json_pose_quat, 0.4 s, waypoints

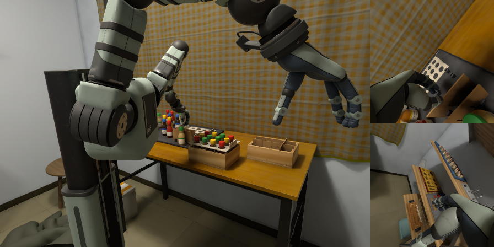R 470 -306 379, 0 0 -100, 100 0 0, 81, tips 13 -10 103, 18 89 104, 3 90 105, -11 90 102. L 167 619 116, 0 0 -100, -52 -86 0, 13, tips 13 -27 105, 20 -52 105, 6 -53 106, -8 -34 55. Base. Camera 310 -656 472, -11 96 -27, 99 10 -4
{"right": {"position": [0.470, -0.306, 0.379], "rotation": [0.001, -0.707, -0.707, 0.001], "gripper": 0.081, "thumb": [0.013, -0.010, 0.103], "index": [0.018, 0.089, 0.104], "middle": [0.003, 0.090, 0.105], "ring": [-0.011, 0.090, 0.102]}, "left": {"position": [0.167, 0.619, 0.116], "rotation": [0.000, 0.963, -0.269, 0.002], "gripper": 0.013, "thumb": [0.013, -0.027, 0.105], "index": [0.020, -0.052, 0.105], "middle": [0.006, -0.053, 0.106], "ring": [-0.008, -0.034, 0.055]}, "base": [0.000, 0.000, 0.000]}

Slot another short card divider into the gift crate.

{"right": {"rotation": [0.000, -0.707, -0.707, 0.000]}, "left": {"position": [0.167, 0.619, 0.084], "rotation": [-0.003, 0.964, -0.264, 0.002], "gripper": 0.004, "thumb": [0.013, -0.033, 0.105], "index": [0.020, -0.047, 0.105], "middle": [0.005, -0.047, 0.106]}}
